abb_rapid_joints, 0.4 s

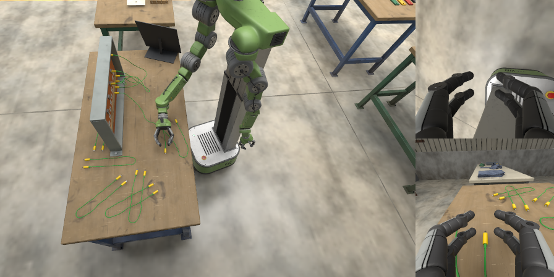R joints -29 -8 51 24 101 -49 -1, 486 219 917, 27 91 -31, 96 -28 0, 34, tips 18 -25 146, 18 25 147, -18 25 147, -18 -25 147. L joints -17 -43 24 20 0 -21 -153, -147 275 571, -27 11 -96, 96 1 -27, 40, tips 18 28 147, 18 -28 147, -18 -28 147, -18 28 147. Torso joints 824. Base. Camera 584 866 2112, -26 -43 -87, -92 39 8
T_ROB_R: MoveAbsJ [-28.9,-7.5,50.9,24.0,100.7,-49.0,-1.4], vmax, fine, tool0;
T_ROB_R: g_MoveTo 34.2;
T_ROB_R: Set_thumb [18.5,-25.2,146.2];
T_ROB_R: Set_index [18.4,25.0,146.6];
T_ROB_R: Set_middle [-18.4,25.0,146.9];
T_ROB_R: Set_ring [-18.4,-24.9,147.0];
T_ROB_L: MoveAbsJ [-17.0,-43.3,24.2,20.1,-0.1,-21.0,-153.0], vmax, fine, tool0;
T_ROB_L: g_MoveTo 39.9;
T_ROB_L: Set_thumb [18.4,27.8,146.6];
T_ROB_L: Set_index [18.4,-28.0,146.6];
T_ROB_L: Set_middle [-18.4,-28.0,146.6];
T_ROB_L: Set_ring [-18.4,27.9,146.6];
Set_torso [823.8];
Set_base [0.0,0.0,0.0];

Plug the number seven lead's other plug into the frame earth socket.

T_ROB_R: MoveAbsJ [-28.8,-5.3,47.1,23.7,102.7,-49.1,-4.1], vmax, fine, tool0;
T_ROB_R: g_MoveTo 24.6;
T_ROB_R: Set_thumb [18.5,-20.3,146.8];
T_ROB_R: Set_index [18.4,20.0,146.6];
T_ROB_R: Set_middle [-18.4,19.0,146.9];
T_ROB_R: Set_ring [-18.4,-19.0,147.0];
T_ROB_L: g_MoveTo 40.3;
T_ROB_L: Set_thumb [18.4,28.0,146.6];
T_ROB_L: Set_index [18.4,-28.4,146.2];
T_ROB_L: Set_middle [-18.4,-28.4,146.2];
T_ROB_L: Set_ring [-18.4,28.3,146.2];
